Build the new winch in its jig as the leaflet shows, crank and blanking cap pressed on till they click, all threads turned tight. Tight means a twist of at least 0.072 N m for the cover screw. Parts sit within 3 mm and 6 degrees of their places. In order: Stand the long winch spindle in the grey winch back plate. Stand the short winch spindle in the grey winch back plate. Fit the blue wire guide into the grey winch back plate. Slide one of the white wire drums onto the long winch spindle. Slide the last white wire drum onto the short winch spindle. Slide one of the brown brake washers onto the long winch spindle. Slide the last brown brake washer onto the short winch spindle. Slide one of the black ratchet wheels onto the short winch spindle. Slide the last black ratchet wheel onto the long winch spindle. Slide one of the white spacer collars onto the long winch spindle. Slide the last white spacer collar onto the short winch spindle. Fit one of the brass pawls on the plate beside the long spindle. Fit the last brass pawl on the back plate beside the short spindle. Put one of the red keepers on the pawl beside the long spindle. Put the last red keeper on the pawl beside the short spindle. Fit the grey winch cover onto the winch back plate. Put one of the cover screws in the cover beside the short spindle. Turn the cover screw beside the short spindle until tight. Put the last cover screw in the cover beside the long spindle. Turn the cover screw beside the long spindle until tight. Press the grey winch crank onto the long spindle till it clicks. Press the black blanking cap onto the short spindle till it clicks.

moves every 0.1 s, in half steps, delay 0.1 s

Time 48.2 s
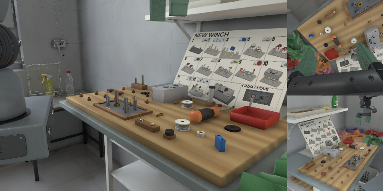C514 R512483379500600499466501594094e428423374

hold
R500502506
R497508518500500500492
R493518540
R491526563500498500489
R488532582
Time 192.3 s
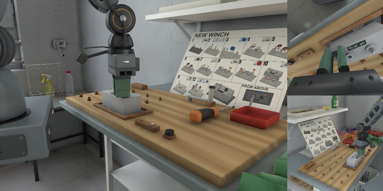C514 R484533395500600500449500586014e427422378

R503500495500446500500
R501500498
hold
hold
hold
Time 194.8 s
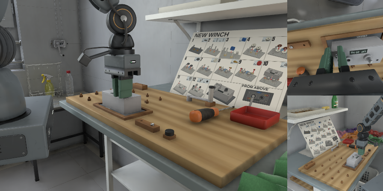C514 R485533394500600500419500559014e428422378

R509500495500388500500
R510500499500386500500
R513500501500386500500
R511500503500386500500
R510500505500384500500
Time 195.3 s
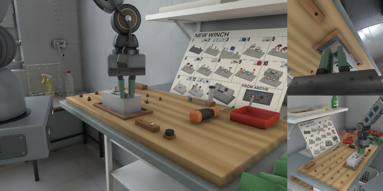C514 R487533394500600500410500457014e430423379

R509500508499386498500
R507500509502386499500
R505500509500388500500
R503500510500396500486
R502500508500432500500
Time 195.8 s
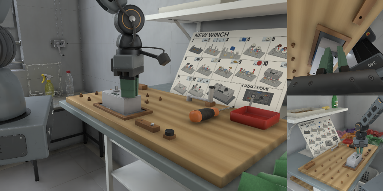C514 R489533396500600500492500400014e431424380

hold
hold
hold
hold
R499500498500508500500
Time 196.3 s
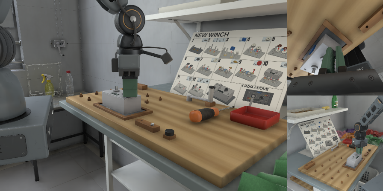C514 R489533396500600500502500400008e432424380

R498500494500548500500
R497500490500590500500
R495500489500608500500
R493500490500612500500
R491498492500614500500
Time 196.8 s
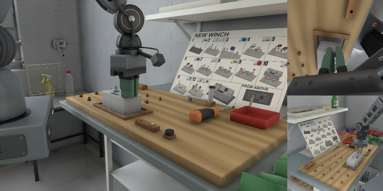C514 R488533394500600500431500427008e431423379

R490498495500614500500
R489498497500612500500
R489498499500614500500
R490498501500612500500
R489498505500614500500
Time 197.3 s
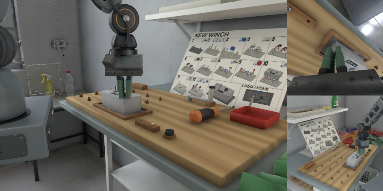C514 R485533393500600500403500526008e428423378

R490498507500614500500
R492500509500614500500
R494500508500612500500
R496498509500614500500
R499500511500616500500
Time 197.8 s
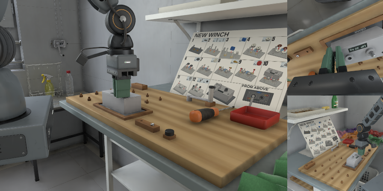C514 R483533396500600499476501597008e427422379

R501500510502608499510
R502500506502564499506
R501498502500524500500
hold
hold
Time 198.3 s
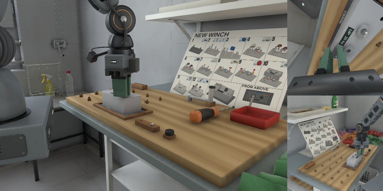C514 R483533397500600500527500596014e427422379

hold
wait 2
R499500496500452500500
R499500490500404500500
R503500489500386500500
R505500488500386500500
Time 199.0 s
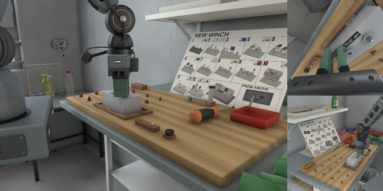C514 R483533396500600500481500598014e427422379

R505500490500388500500
R506500492500388500500
R510500493500386500500
R511500495500386500500
R510500499500386500500
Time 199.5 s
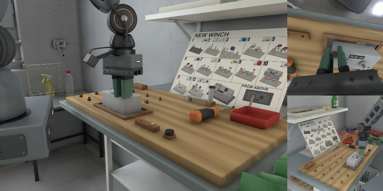C514 R485533393500600500405500531014e428423378

R511500501500386500500
R511500503499386498500
R510500505499386498500
R509500508500386500500
R509500508500386500500
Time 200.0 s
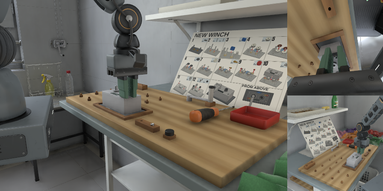C514 R488533394500600500428500431014e431423379

R505500509500386500500
R503500510500394500486
R502500508500434500500
hold
hold
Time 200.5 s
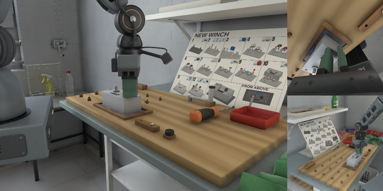C514 R489533396500600499502499400009e432424380

R500500500500500500500
hold
R499500498500508500500
R498500494500548500500
R497500490500590500500
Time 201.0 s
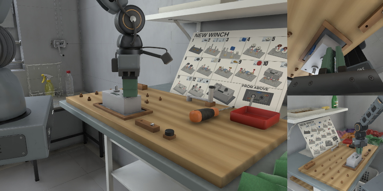C514 R489533396500600500487500401008e431424380

R495500489500610500500
R493500490500614500500
R491500492500614500500
R490500495500614500500
R489500497500614500500
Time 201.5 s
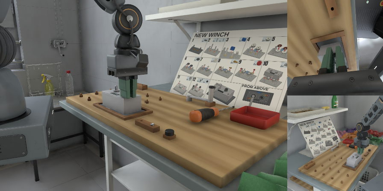C514 R487533393500600500407500463008e430423379

R489500499500612500500
R488500501500612500500
R489500505500612500500
R490500507500614500500
R492500509500614500500
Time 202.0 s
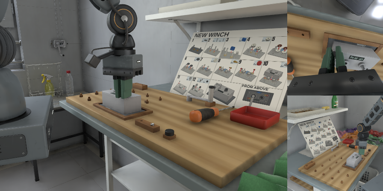C514 R484533394500600499423501563008e427422378

R495500510502614501500
R497500511502612499500
R499500511500612500500
R501500510500606500510
R502500506500566500506
